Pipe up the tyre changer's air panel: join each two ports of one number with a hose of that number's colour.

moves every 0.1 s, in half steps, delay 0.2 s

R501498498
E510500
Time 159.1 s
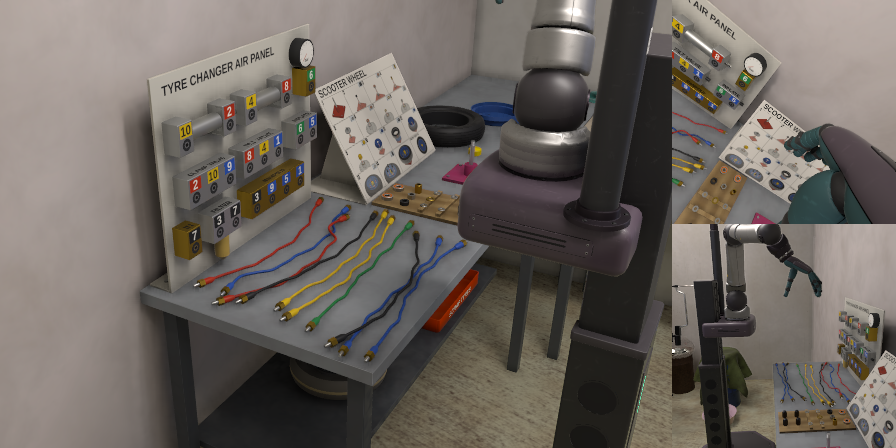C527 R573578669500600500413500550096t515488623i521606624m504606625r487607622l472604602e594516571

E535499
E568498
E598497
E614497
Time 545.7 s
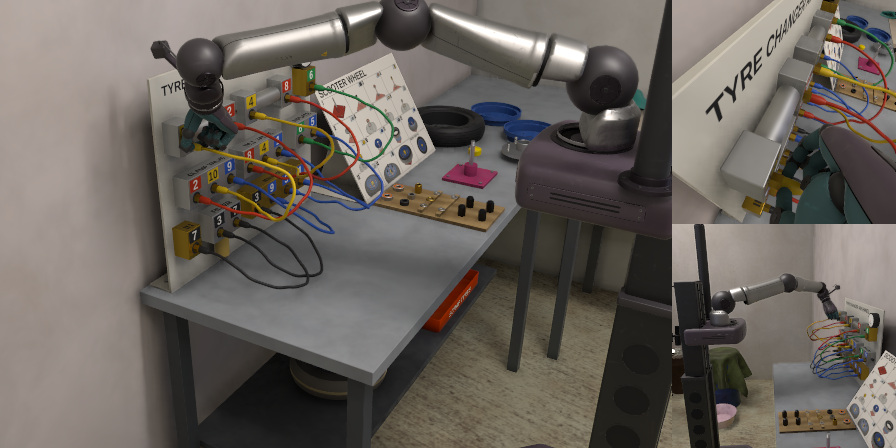C527 R433634580456590507548517586002t516535605i518558608m507545562r490542556l478542551e527573578

R499496505
R505498501
R509498499
R509498499
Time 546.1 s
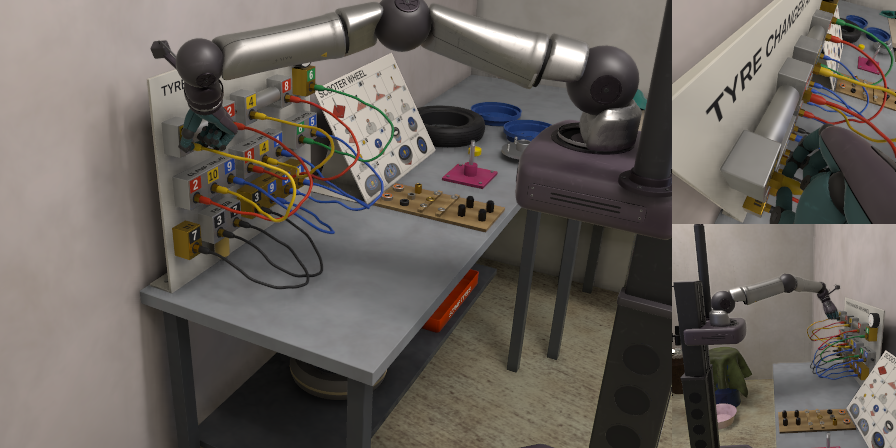C527 R433634580455589507549517586002t516535605i518558608m507545562r490542556l478542551e527573578

hold
hold
Rt501512494i503487493r500501499
hold
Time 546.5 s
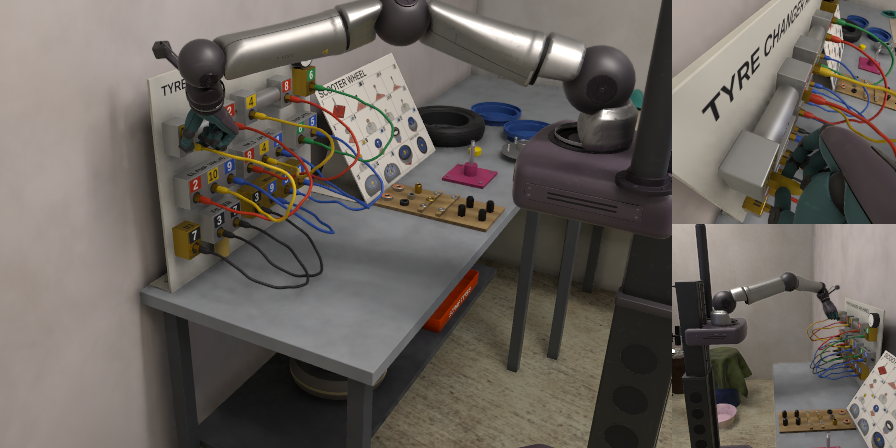C527 R433634580455589507548517586002t518535606i518557608m507545562r490542556l478542551e527571580

Rt501509496i502490495r500501500
Rt501503498i501496498r500499500
Rt500499500i500501500
Rt500496501i500503500
Rt499495501i499505499
Rt499493500i499508499m500499505r500498503l501498502
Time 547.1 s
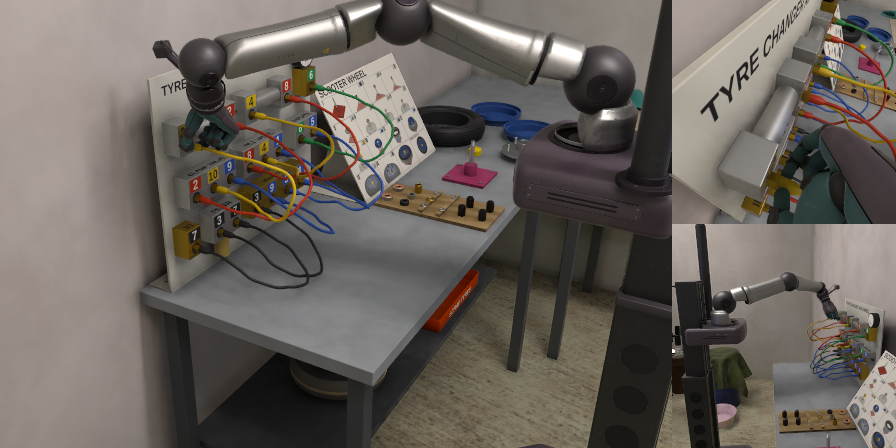C527 R433633580455589507548517586004t518533606i518558608m507545562r490542556l478542550e528571580

Rt500497499m500498507r500499506l501498505
Ri499503500m500499508r500499505l500499504
Rt500501500m500500506l499501504
Ri500499500m500500505r500501504l500499504
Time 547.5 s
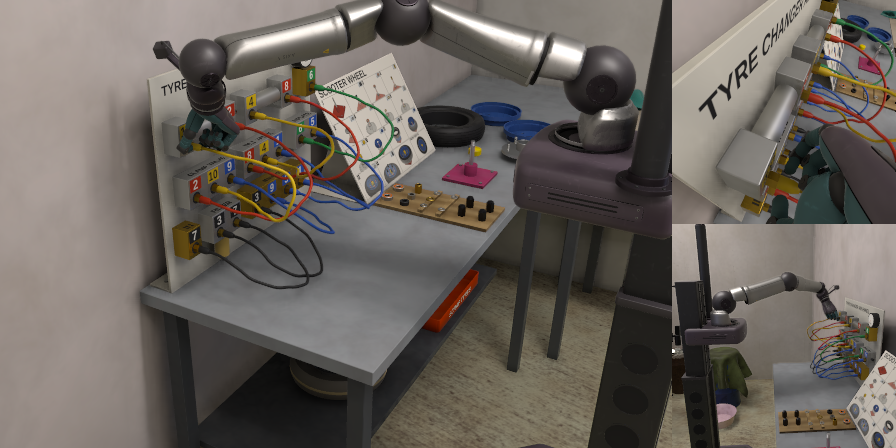C527 R433634579455589507548517586013t517527606i517566607m507544568r490540560l479540554e528571580

Rl501499504
hold
R506496499r500500502
R514490496l500500501
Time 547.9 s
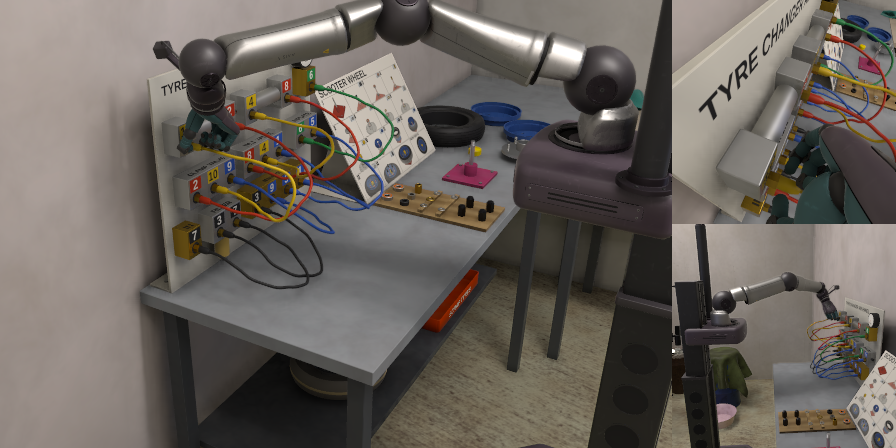C527 R433634579455589507548517586012t517528606i517566607m507543574r490541564l479539559e528571580

R526484489499498503500r500499501
R546474476500498504500
R567468464501498509500
R586472448503500517500
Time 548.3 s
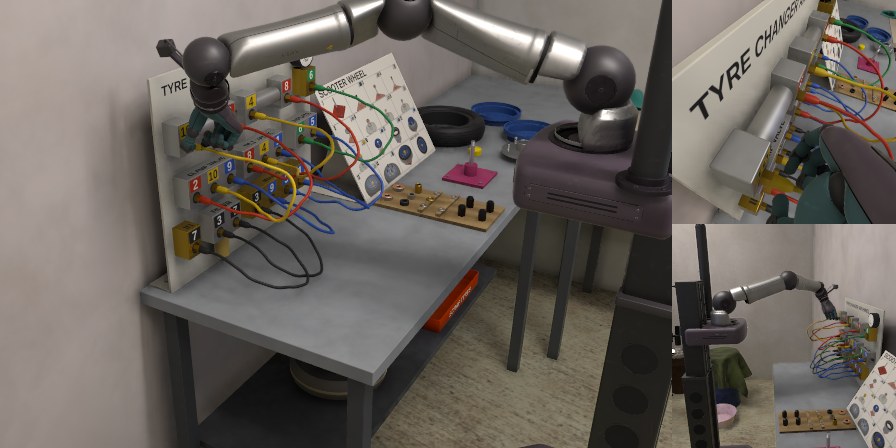C527 R436632578455589507547518586012t517528606i517566607m507543574r490541566l479539560e529569581

R599484440505504525500
R606502436506506531500
R609518441509508532500e527458510
R613530451512508532500e516470500
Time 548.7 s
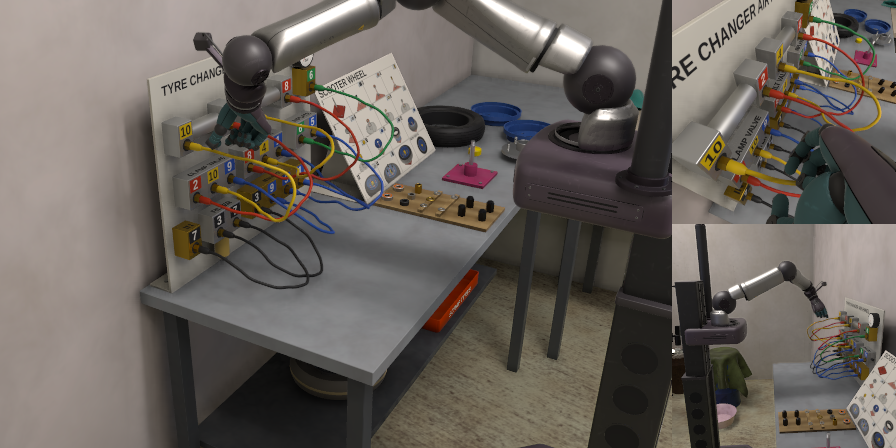C527 R449628569445583509546521586012t517528606i517566607m507543574r490540566l479539560e535557588

R613538460516508532500e506482487
R610550466521506532500e491498468
R604562468525504532500e474518451
R599566468526502529500e463534440
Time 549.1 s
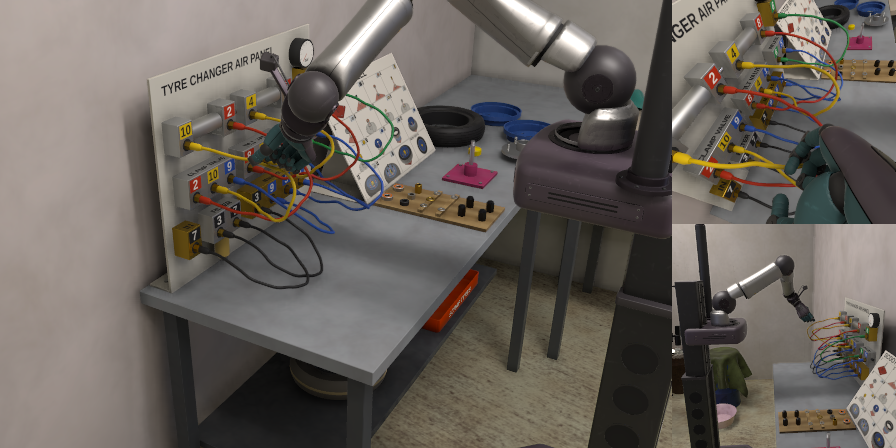C527 R468633561430569518545523586012t517528606i517566607m507543574r490540566l479539560e539551588

R592562467522502526500
R580546470516502521500
R564530475509500516500e481520447
R540514486505500509500e491506461
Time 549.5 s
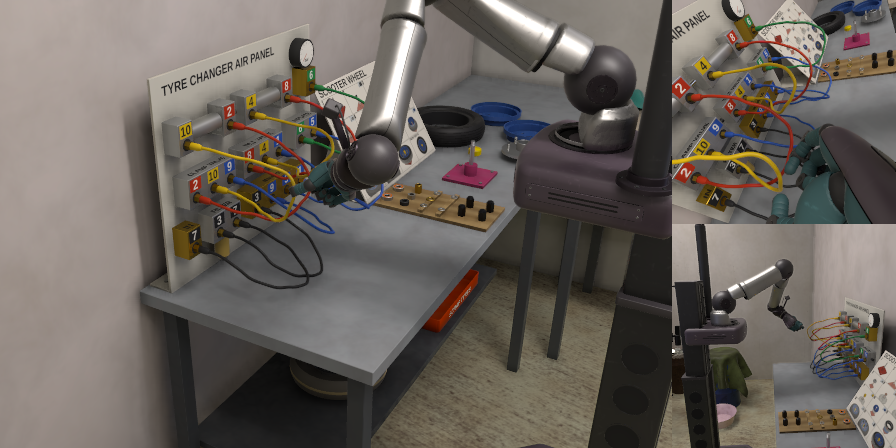C527 R484644556420553528542518589012t517528606i517566607m507543574r490540566l479539560e534555579

R522504494
hold
R503498501
hold
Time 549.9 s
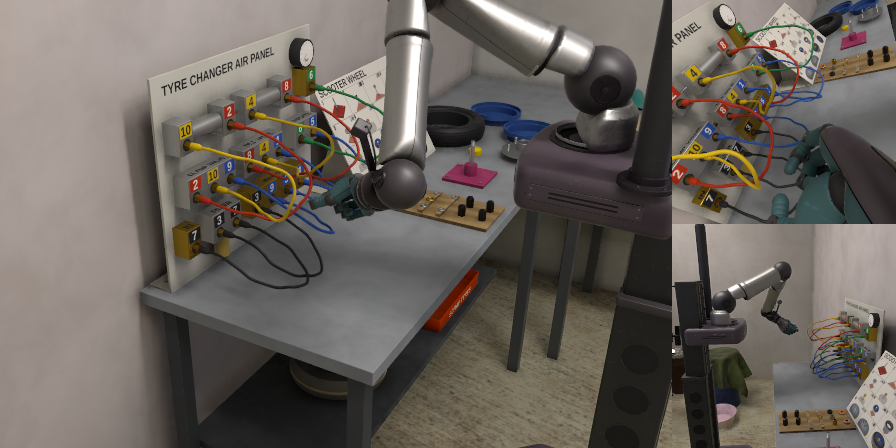C527 R490646553417548529541517589012t517528606i517566607m507543574r490540566l479539560e531557572

hold
hold
hold
hold
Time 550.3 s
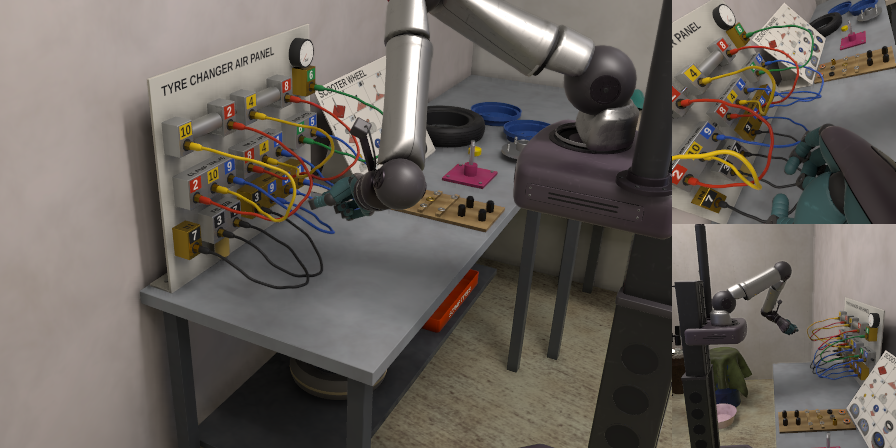C527 R490646553417548529542517589012t517528606i517566607m507543574r490540566l479539560e531557572

hold
hold
hold
hold
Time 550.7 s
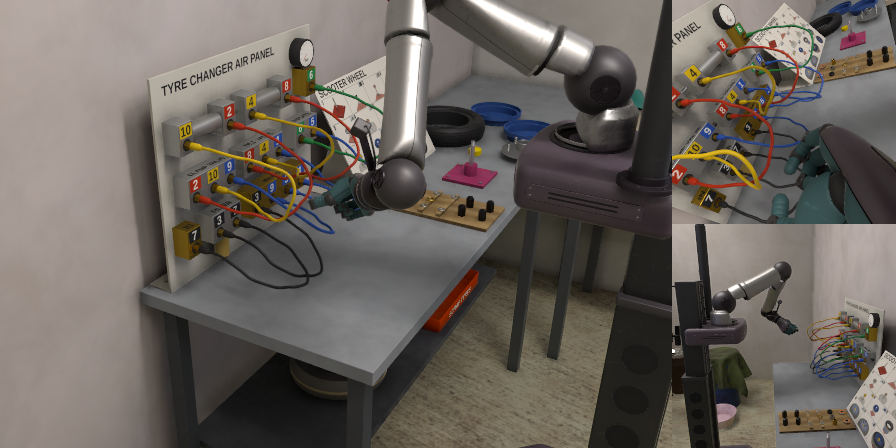C527 R490646553417548529542517589012t517528606i517566607m507543574r490540566l479539560e531557572

done
